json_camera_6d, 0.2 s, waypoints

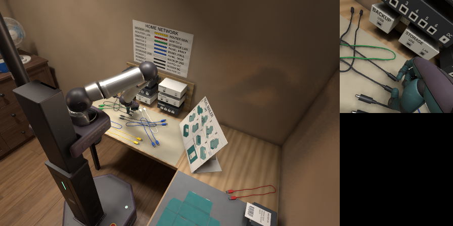R -300 -11 1466, -21 71 67, 40 -56 72, 10, tips 17 29 106, 18 65 108, 6 43 75, -10 40 66, -21 39 60. Base. Camera 997, 9 -76 -64
{"arm": {"position": [-0.300, -0.011, 1.466], "rotation": [-0.890, -0.425, 0.166, 0.404, -0.563, 0.721], "gripper": 0.010, "thumb": [0.017, 0.029, 0.106], "index": [0.018, 0.065, 0.108], "middle": [0.006, 0.043, 0.075], "ring": [-0.010, 0.040, 0.066], "little": [-0.021, 0.039, 0.060]}, "base": [0.000, 0.000, 0.000]}

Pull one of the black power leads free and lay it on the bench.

{"arm": {"position": [-0.284, 0.008, 1.471], "rotation": [-0.890, -0.426, 0.166, 0.404, -0.563, 0.721], "gripper": 0.010, "thumb": [0.017, 0.030, 0.106], "index": [0.017, 0.065, 0.108], "middle": [0.006, 0.043, 0.074], "ring": [-0.010, 0.041, 0.066], "little": [-0.021, 0.039, 0.060]}, "base": [0.000, 0.000, 0.000]}
